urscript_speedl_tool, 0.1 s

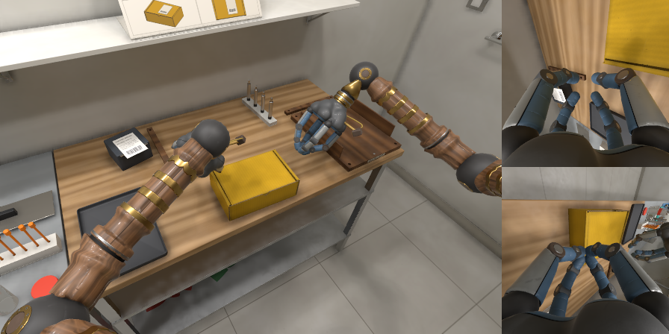R 184 625 699, -59 73 -35, -81 -48 34, 3, tips 0 -12 177, 12 0 177, 0 11 177, -12 0 177. L -149 618 628, -27 78 57, 88 44 -20, 40, tips 0 30 179, 29 0 179, 0 -30 179, -30 0 179. Base. Camera 1607, 2 72 70, 100 -3 0

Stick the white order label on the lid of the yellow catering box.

speedl(in_tool([-0.010, 0.014, -0.023, 0.10, 0.03, -0.08]), a=5) # right
rq_move(255) # right
set_thumb([0.000, -0.018, 0.015]) # right
set_index([0.016, -0.001, 0.024]) # right
set_middle([0.000, 0.027, 0.023]) # right
set_ring([-0.015, -0.001, 0.023]) # right
speedl(in_tool([-0.036, -0.179, 0.082, -0.13, -0.08, 0.01]), a=5) # left
rq_move(203) # left
set_thumb([0.000, 0.000, 0.000]) # left
set_index([0.000, 0.000, 0.000]) # left
set_middle([0.000, 0.000, 0.000]) # left
set_ring([0.000, 0.000, 0.000]) # left
set_base([0.000, 0.000, 0.00])
